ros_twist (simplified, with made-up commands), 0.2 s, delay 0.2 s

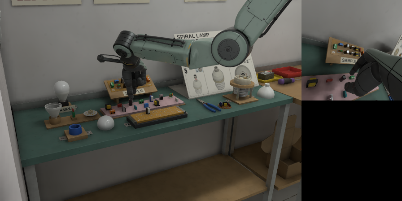R 555 -378 70, -2 -7 -100, -19 -98 7, 14, tips 19 33 149, 20 79 150, 7 52 90, -13 49 80. Base. Camera 482 715 472, 0 -93 -37, -100 0 1

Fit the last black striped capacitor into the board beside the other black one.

twist: {linear: {x: 0.003, y: -0.005, z: -0.008}, angular: {x: 0.00, y: 0.00, z: 0.00}}
gripper: {position: 0.014}
thumb: {thumb_x: 0.000, thumb_y: 0.000, thumb_z: 0.000}
index: {index_x: 0.000, index_y: 0.000, index_z: 0.000}
middle: {middle_x: 0.000, middle_y: 0.000, middle_z: 0.000}
ring: {ring_x: 0.000, ring_y: 0.000, ring_z: 0.000}
cmd_vel: {linear: {x: 0.000, y: 0.000}, angular: {z: 0.00}}
